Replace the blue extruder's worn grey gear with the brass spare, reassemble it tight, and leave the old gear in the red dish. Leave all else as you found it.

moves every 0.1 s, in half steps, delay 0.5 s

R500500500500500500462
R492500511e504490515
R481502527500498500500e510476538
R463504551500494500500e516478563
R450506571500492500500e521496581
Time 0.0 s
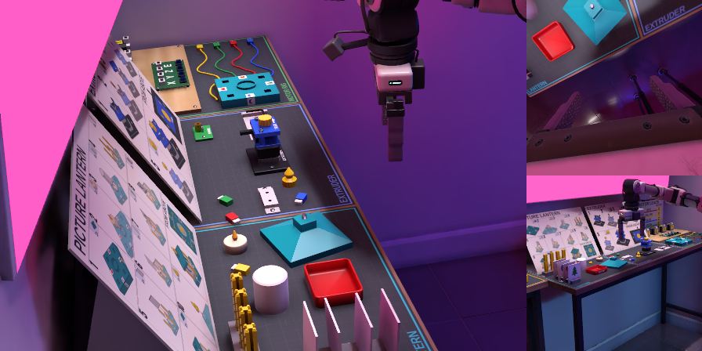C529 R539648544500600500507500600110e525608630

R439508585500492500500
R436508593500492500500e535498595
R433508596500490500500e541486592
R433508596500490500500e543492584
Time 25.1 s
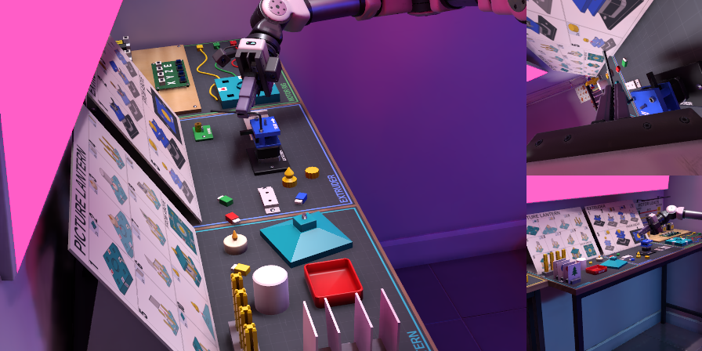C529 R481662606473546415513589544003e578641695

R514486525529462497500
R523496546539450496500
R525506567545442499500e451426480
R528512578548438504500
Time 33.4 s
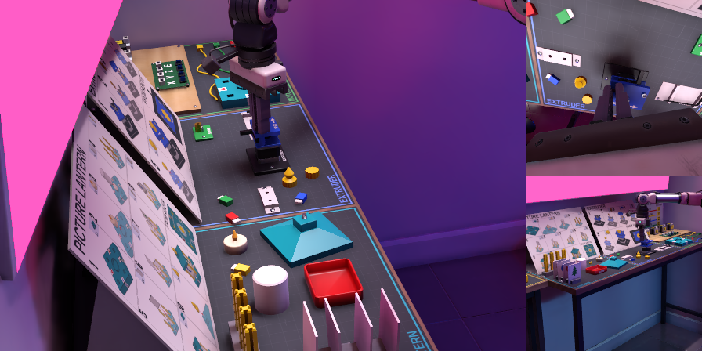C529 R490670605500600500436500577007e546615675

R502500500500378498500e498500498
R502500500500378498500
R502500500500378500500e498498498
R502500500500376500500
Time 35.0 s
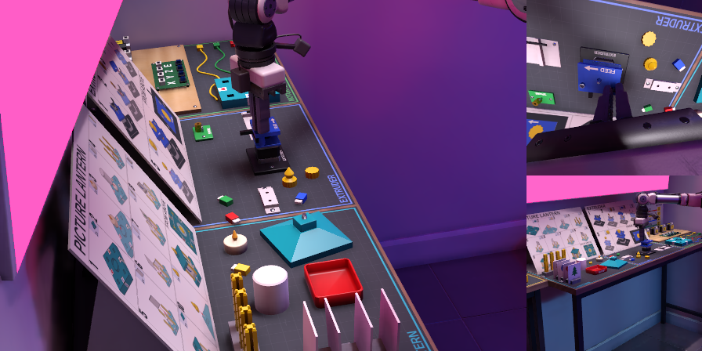C529 R489670605499600500551500414007e546617675

R500500500500510500500
R500500500500550500500e500494502
R500500500500594500500
R500500500500620500500
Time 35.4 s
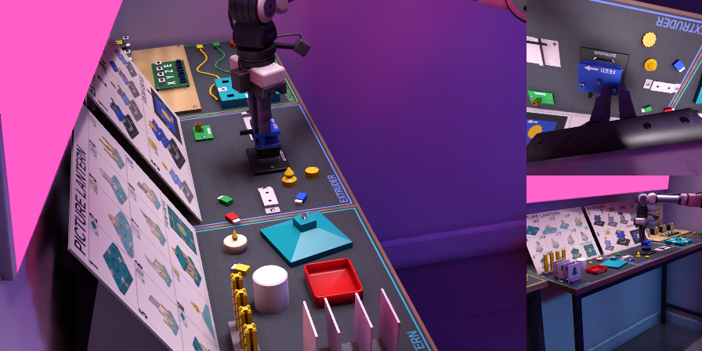C529 R490670605500600500552500415017e546617675

R500500500500626500500
R500500500500626500500
R500500500500626500500
R500500500500628500500
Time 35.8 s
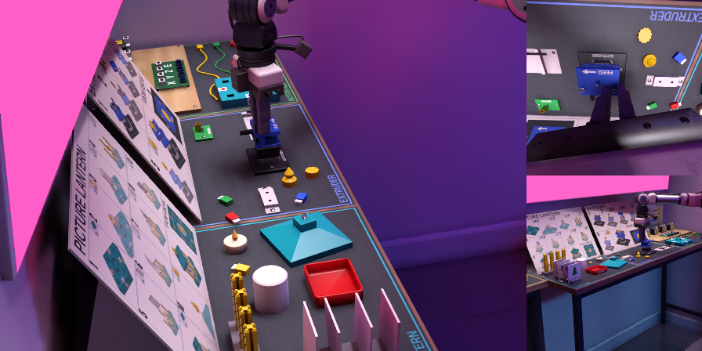C529 R490670605500600500533500405013e546617675

R500500500500628500500
R500500500500626500500
R500500500498626500500
R500500500498626500500
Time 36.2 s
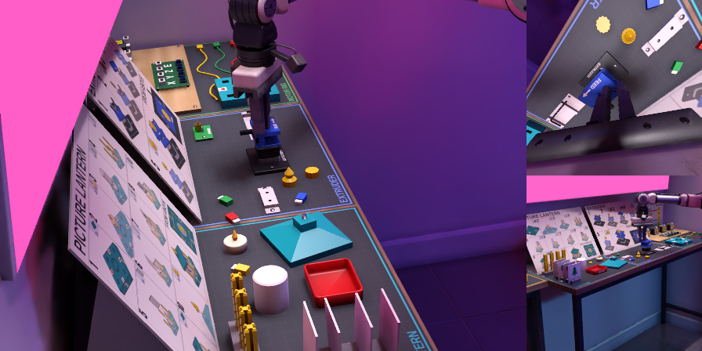C529 R490670605500600500450500414013e546618675

R500500500500628500500
R500502500500626500500
R500502500500626500500
R500500500500626500500
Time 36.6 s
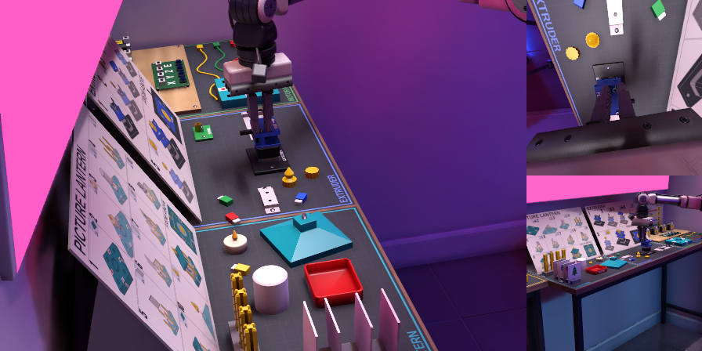C529 R490670605500600500401500483013e546621675

R500498500500628500500
R500500500498628500500
R498500500498626500500
R500500500500626500500
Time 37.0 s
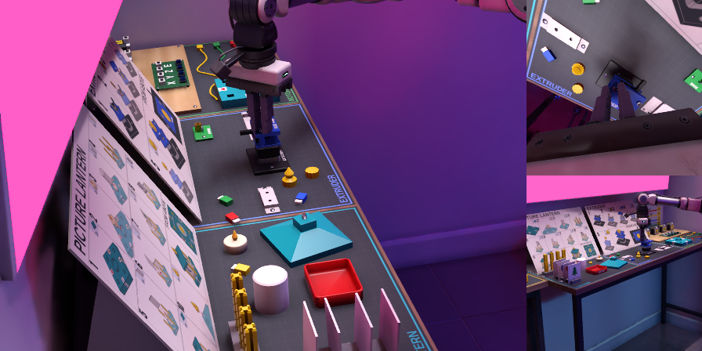C529 R490670605500600500424500565013e546625674

R500500500500626498500
R500500500500626500500e501410516
R500502500500626500500
R501498504500630500500
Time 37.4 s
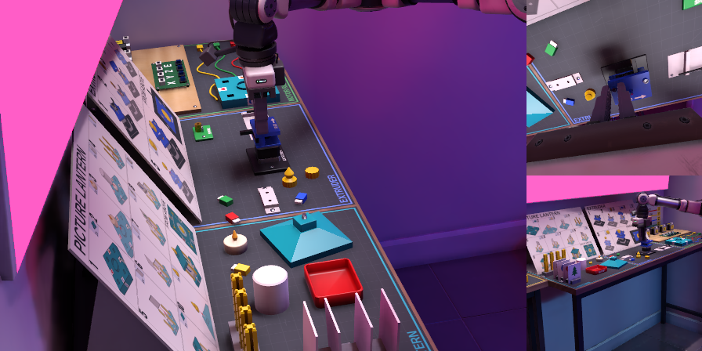C529 R490670605499600500501500600013e546629673

R502502498498620500500
R498500502500578500500
R500498500500532500500
hold
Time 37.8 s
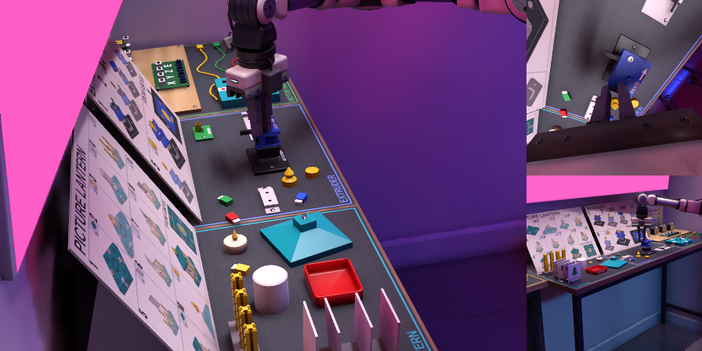C529 R489670605500600500576500565013e545628673

hold
R500502500500500500500
hold
R500500500
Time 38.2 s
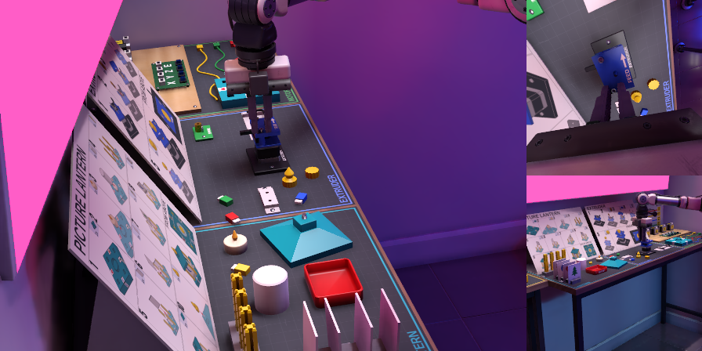C529 R490670605500600500600500502013e545622674

hold
R500500500500500500487
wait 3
R500500500
hold
R502500500500474500500
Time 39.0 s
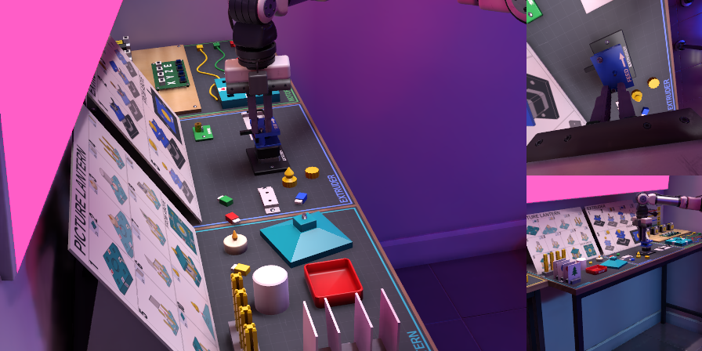C529 R490670605500600500600500501013e545623674

R502500500500428500500
R502500500500390500500e502496502
R502500500500374500500
R502500500500372500500e502492502
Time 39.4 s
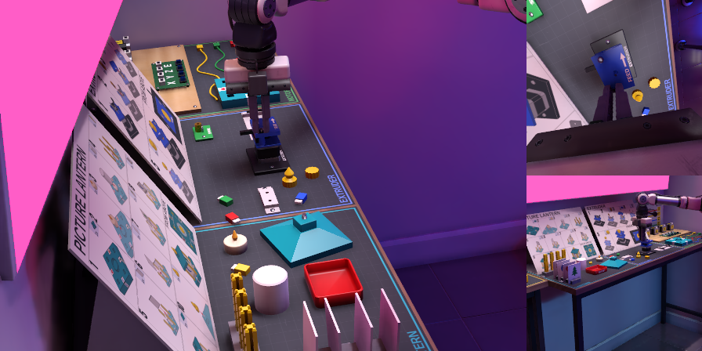C529 R489670605500600500600500501007e545623674

R502498502502372500500
R502498502502372500500e502492502
R502498502502374500500
R502498500502374498500e496492497
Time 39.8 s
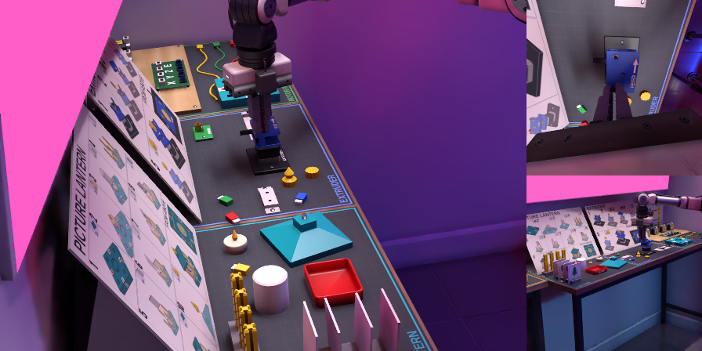C529 R490670605500600500586501551007e546623674

R502498500502372498500
R502498500502372500500e500494500
R502498502500372500500
R502498502500374500500e500490500
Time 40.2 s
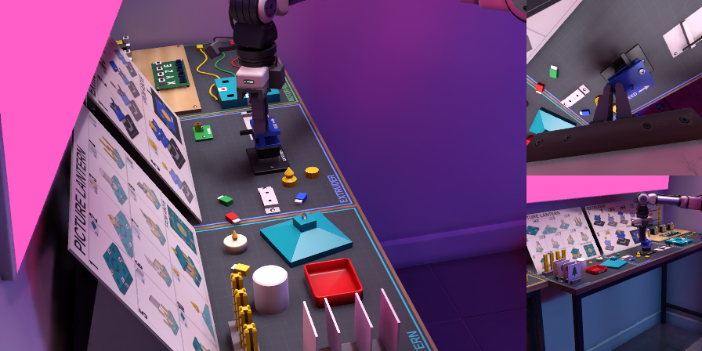C529 R490670605499600499516501599007e546622675

R502498502502374500500
R502498500502374500500
R502498500502374500500e502496502
R502498500502374498500
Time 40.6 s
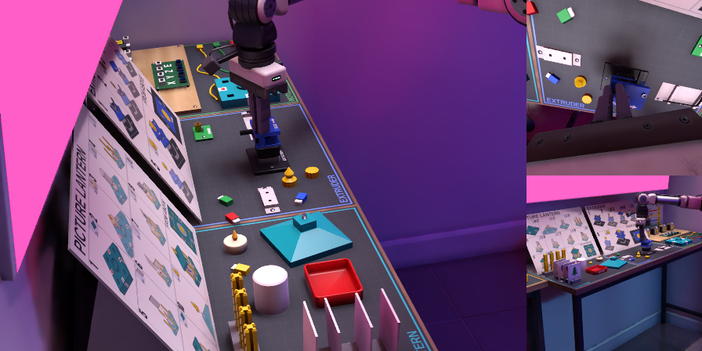C529 R490670605500600500435500576007e546621675

R502498502502372500500e502492502
R502498502500372500500
R502498502500374500500e500496500
R502498502502374500500
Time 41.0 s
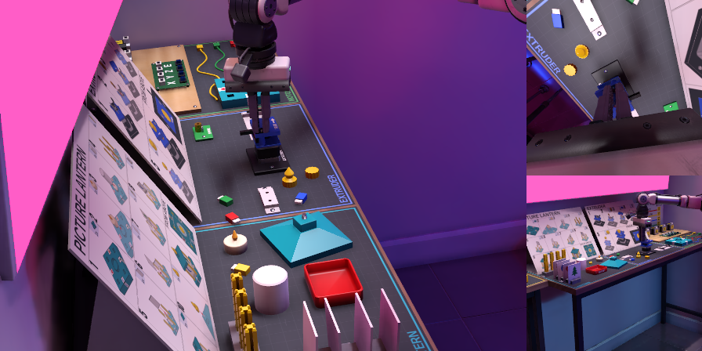C529 R489670605499600500400499499007e546621675

R504498503502374500500e502494502
R504498503502372500500
R504498503502372498500e502494502
R504498503502400498500
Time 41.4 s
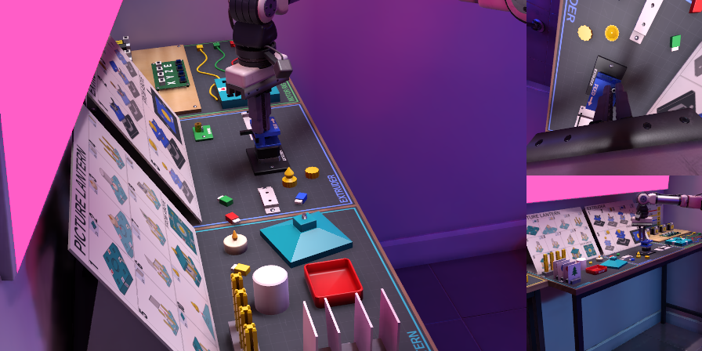C529 R489670605500600499437499422007e546620675

R504498503502446498500
hold
hold
hold
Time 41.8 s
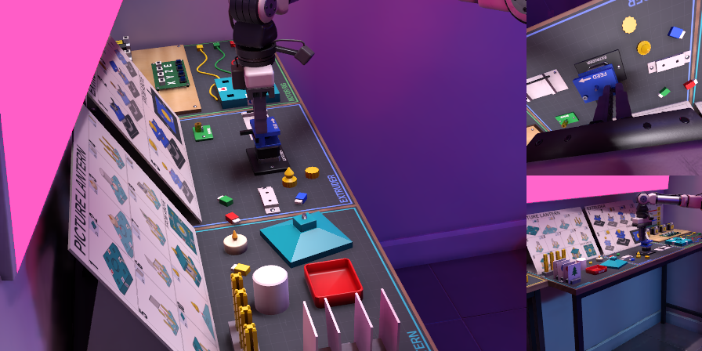C529 R489670605499600499519499402007e546619675

R504498503500502498510
R504498503500502498506
hold
hold
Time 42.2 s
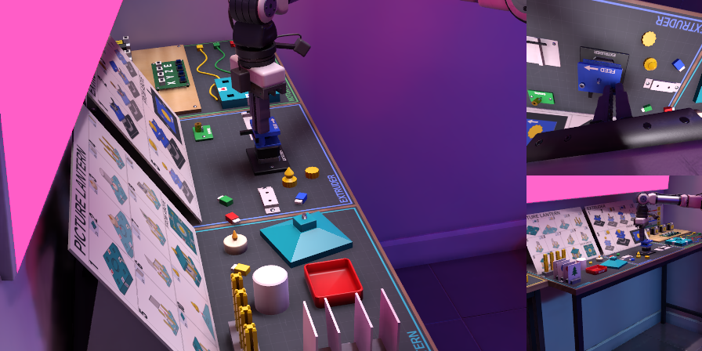C529 R489670605500600500552500414007e546619675

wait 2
R498502500500526500500
R498500500500572500500e502498502
R500500500500610500500
R500500500500624500500e502498502
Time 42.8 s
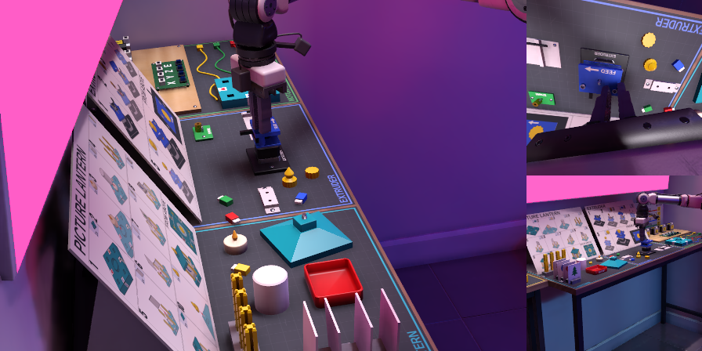C529 R490670606500600499551499414013e546619675

R500500500500626500500
R500500500500626500500e500500500
R500500498500628500500
R500500498500628500500e500500500
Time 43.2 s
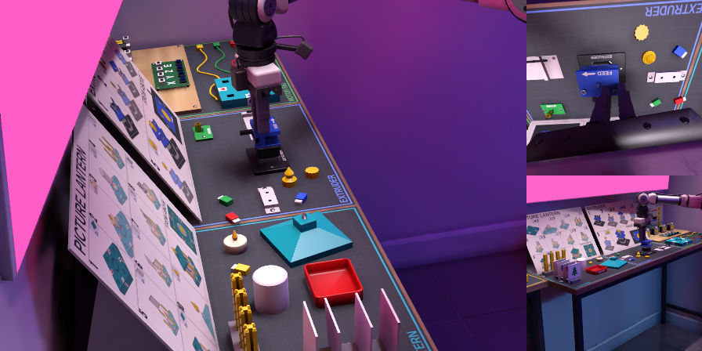C529 R490670605500600499523499403013e546619675

R500500500498626500500
R500500500498626500500e500500500
R500502500500626498500
R500500500500626498500e500498500
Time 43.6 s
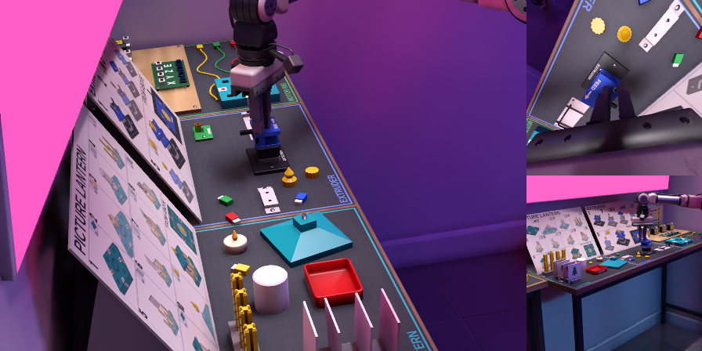C529 R490670605500600500440500420013e546620675

R500500500500626500500
R500500500500628500500e502498502
R500502498500628500500
R498500500500626500500e502500502
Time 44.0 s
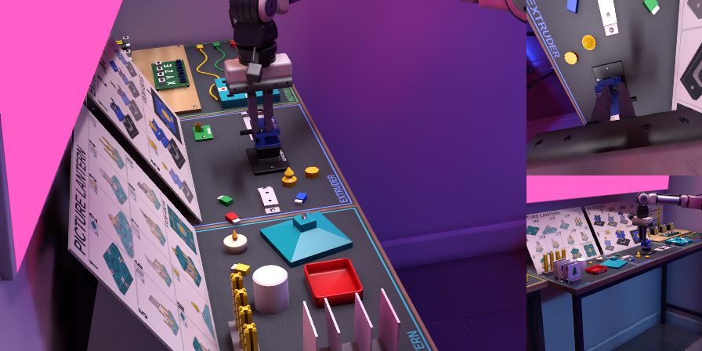C529 R490670605500600500400500494013e546620675

R500498500498626500500
R500500500498626500500e500500500
R500500500500628500500
R500500500500626500500
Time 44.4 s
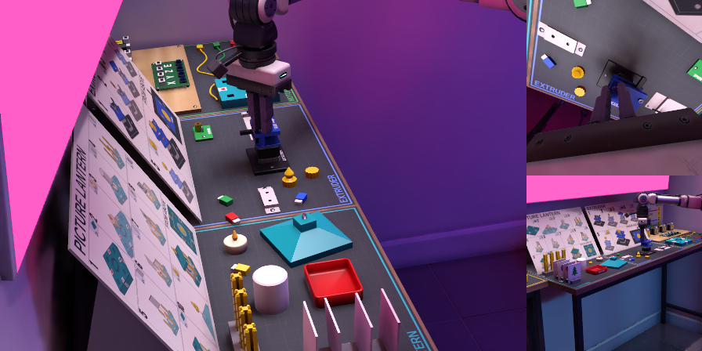C529 R490670605500600500432500573013e546621675

R500500500500626500500e498504498
R500500500500626500500
R500500500500628500500e500500500
R500500500498628500500
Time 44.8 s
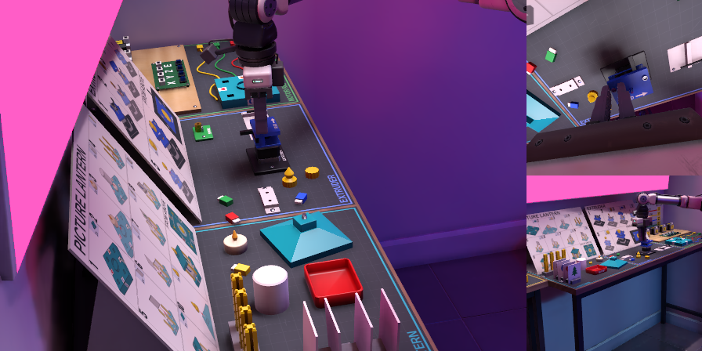C529 R490670605500600500511500599013e546621675

R500500500500600500500
R500500500500554500500
hold
hold
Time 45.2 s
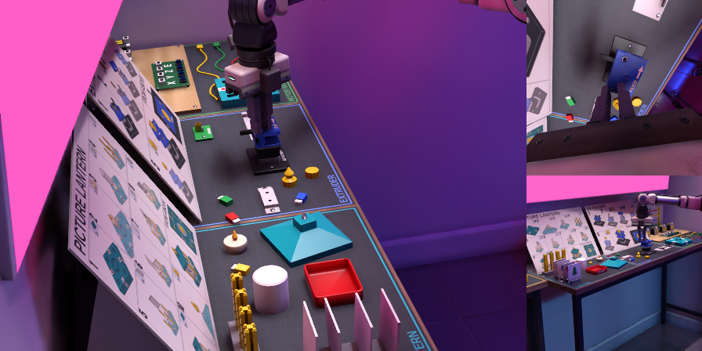C529 R490670605500600500583500555013e545622674

hold
R500500500500500500487
hold
hold
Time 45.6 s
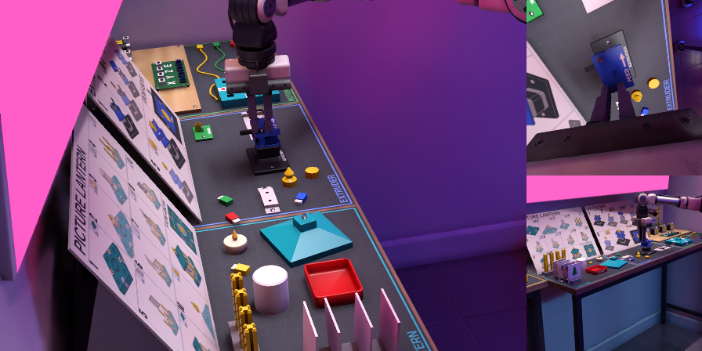C529 R490670605500600500600500501013e545623674

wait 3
R502500500500474500500e502494502
R502500500500426500500
R502500500500390500500e502492502
R502500500500374500500
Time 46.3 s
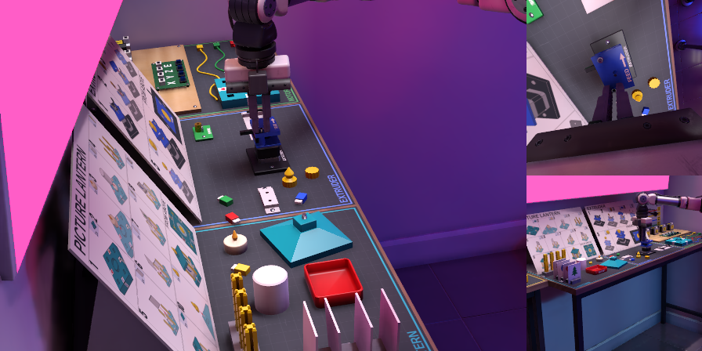C529 R489670605500600500600500501007e546623674

R502500500502372500500e500494500
R502500500502372500500
R502500500502372498500e496492497
R502500500502372498500
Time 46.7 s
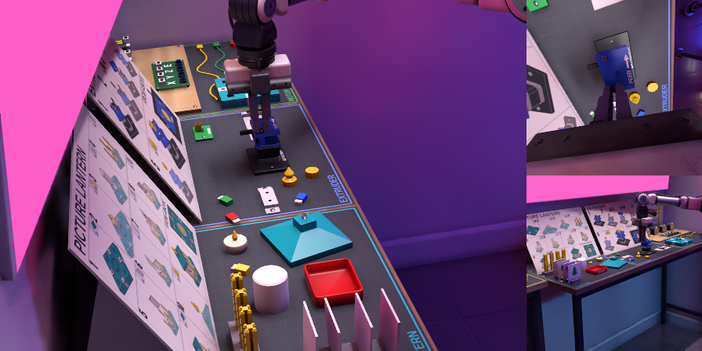C529 R489670605500600500598500521007e546623675

R502500500502372498500e502492502
R502500500500372500500
R502500502500372500500
R502500502500374500500e500496502
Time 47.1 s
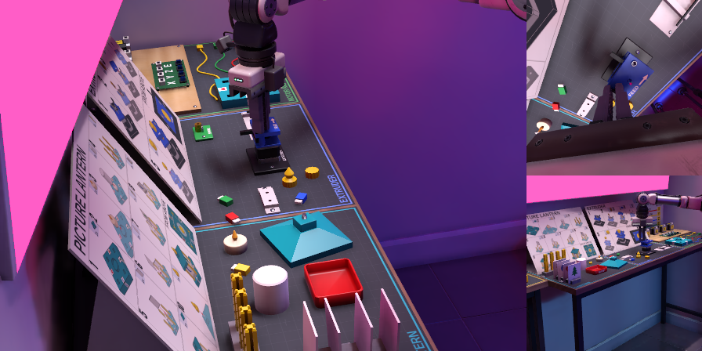C529 R489670605499600500547501588007e546622675

R502500502502374498500
R502500502502374500500e500494500
R502500502502372500500
R502500502502372500500e502492502
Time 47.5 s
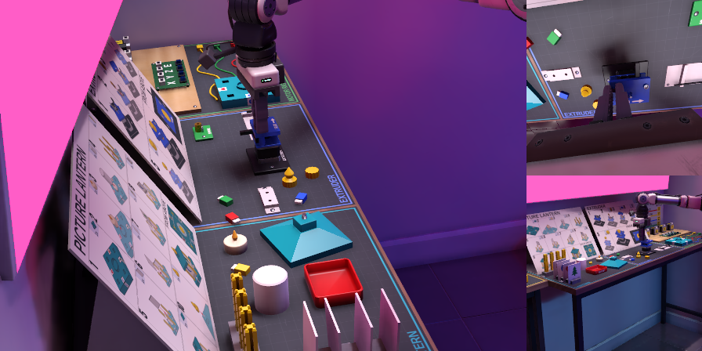C529 R489670605500600500463500593007e546621675

R502500502502372500500
R502500502502374500500e502496502
R502500502502374500500
R502500502502374500500e502494502
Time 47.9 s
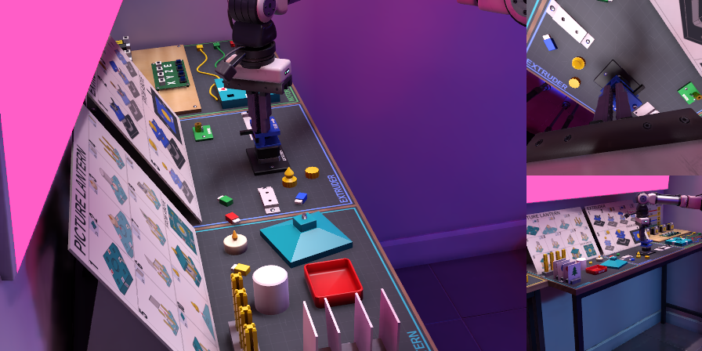C529 R489670605500600499405500531007e546621675

R502500502502372500500
R502500502502372500500e502494502
R502500502502374500500
R502500502502374498500
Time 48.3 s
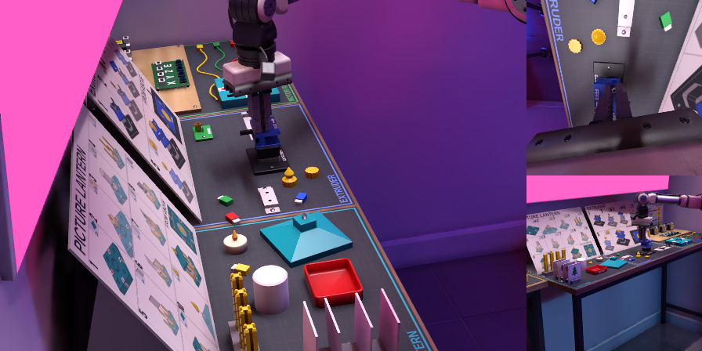C529 R490670605500600499415499447007e546620675

R502500502502400498500e502498502
R502500502500446500500
R502500502500482500500
hold
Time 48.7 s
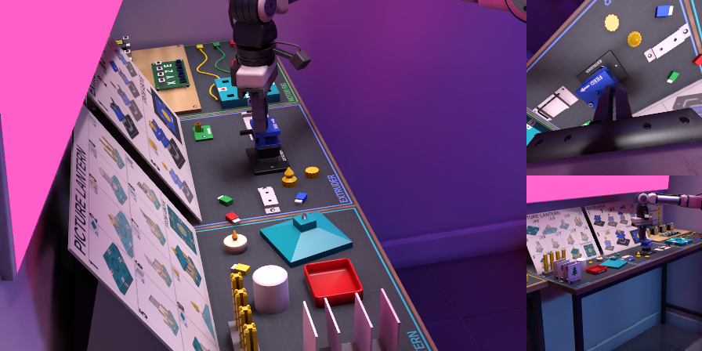C529 R490670605499600499486499401007e546620675

hold
R502500502502502498510
R502500502502502498506
hold
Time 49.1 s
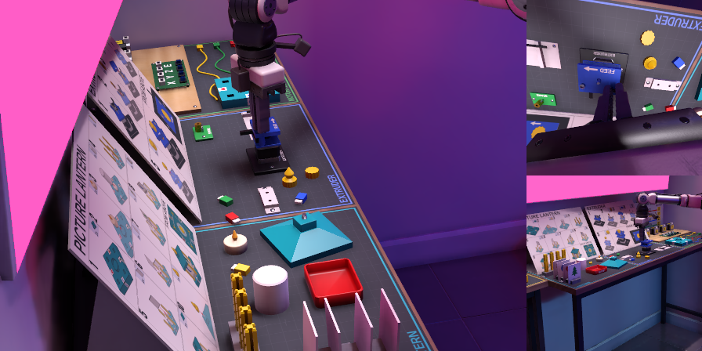C529 R490670605500600499550500414007e546619675

hold
R500500500500508500500
R500500500500548500500
R500500500500594500500e500502500
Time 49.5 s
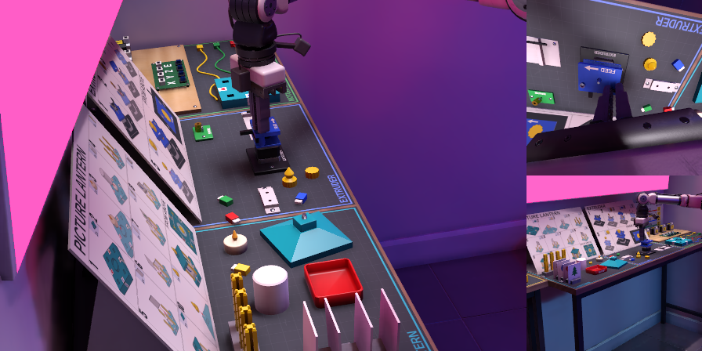C529 R490670605500600500552500414007e546619675

R500500500500622500500
R500500500500626500500e500500500
R500500498498626500500
R500500500500626500500e500500500
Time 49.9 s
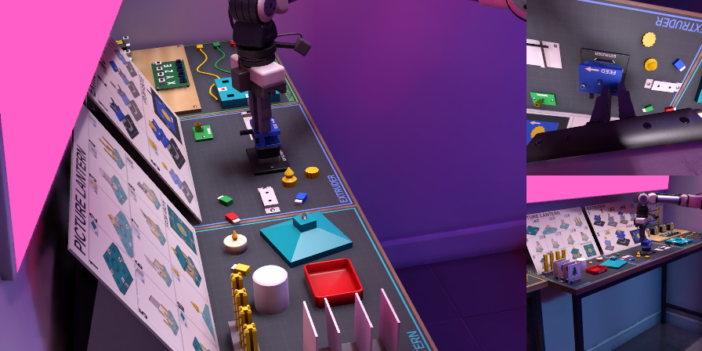C529 R490670606500600500548500412013e546619675

R500500500500626500500
R500500500500626500500e500502500
R500500498500628500500
R500500500500628500500e500500500
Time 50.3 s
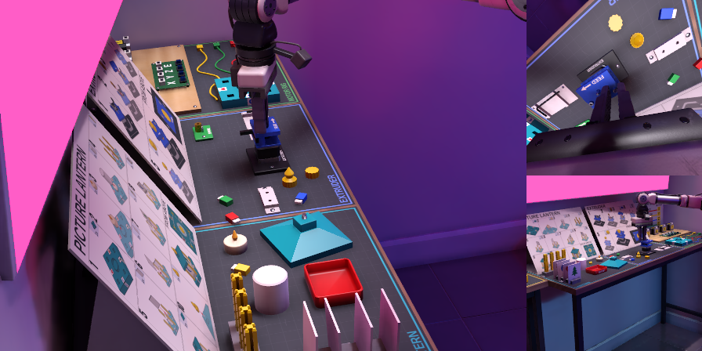C529 R490670606500600500469500405013e546620675

R500500500500626500500
R500500500500626500500e498502498
R500500500498626500500
R498500500498628500500e498504498
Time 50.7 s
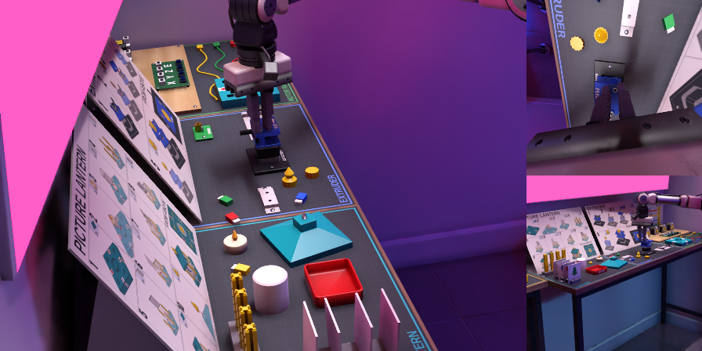C529 R490670605500600500407500462013e546621675

R500500500500628500500
R500500500500626500500e498502498
R500500500500626500500
R500500500498626500500e500502500
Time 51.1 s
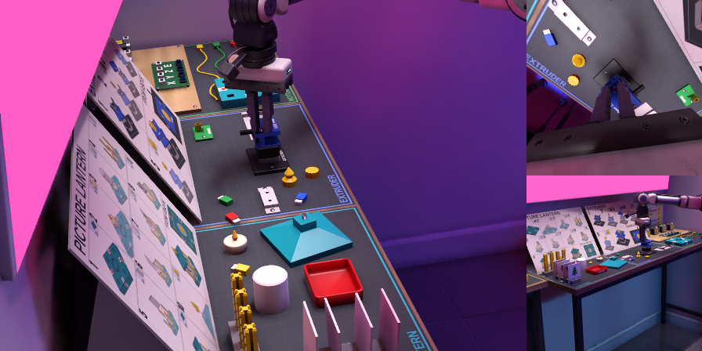C529 R490670605500600500412500547013e546621675

R500502498498626500500
R500502500500626500500
R500500500500628500500e500510498
R500500500500628500500
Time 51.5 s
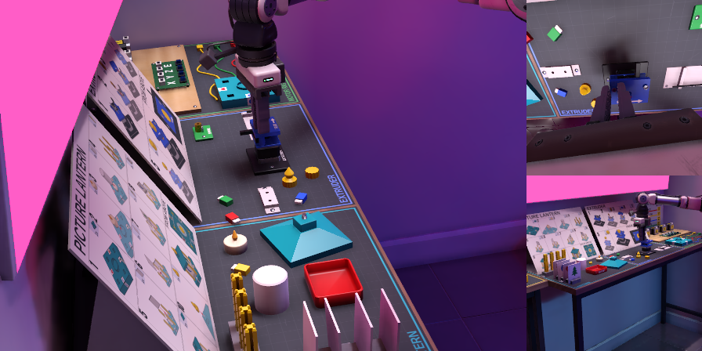C529 R490670605500600500479500598013e546622674

R500500500500626500500e500502500
R500502500498618500500
R500500500500578500500
R500498500500534500500
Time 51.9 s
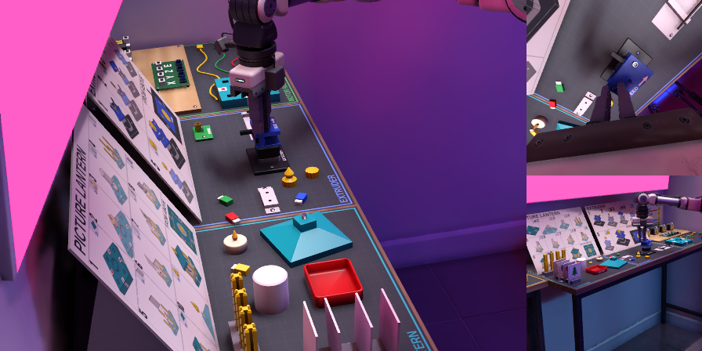C529 R490670605500600500561500579013e546624674

hold
hold
R500500500500500500487
hold
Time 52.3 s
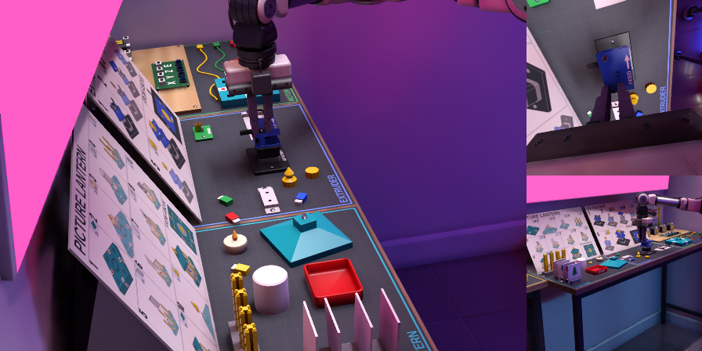C529 R490670605500600500600500508013e546625674

R500500500
hold
R502500500500490500500
R502500500500450500500
R502500500500406500500e502492502
